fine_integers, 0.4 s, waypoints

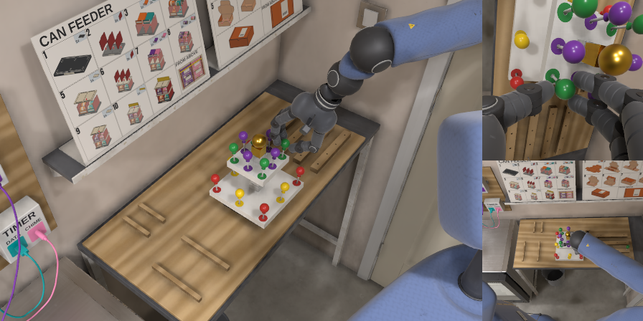R 663 -61 250, 34 27 -90, 70 57 43, 18, tips 0 -21 176, 15 21 178, -15 17 177. Base. Camera -127 400 1091, 65 -27 -71, -38 -93 1
66252,-6057,24950,12416,26100,5966,1758,0,-2093,17610,1517,2095,17798,-1517,1736,17721,0,0,0

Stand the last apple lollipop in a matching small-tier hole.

66106,-6268,25550,12418,26100,5985,2784,0,-2550,17611,1517,2506,17802,-1517,2447,17773,1,1,2
